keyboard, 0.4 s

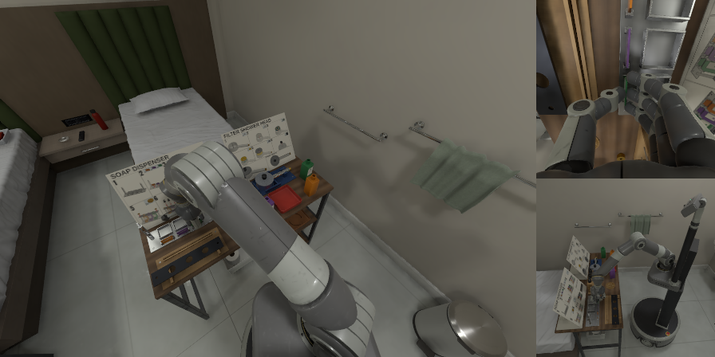R -338 782 445, -4 100 5, -56 -7 82, 0, tips 0 -12 176, 30 10 178, 0 11 178, -30 9 178. Base. Camera 823, 0 74 68, 100 0 0

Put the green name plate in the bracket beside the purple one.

> f3 middle 0 1 1
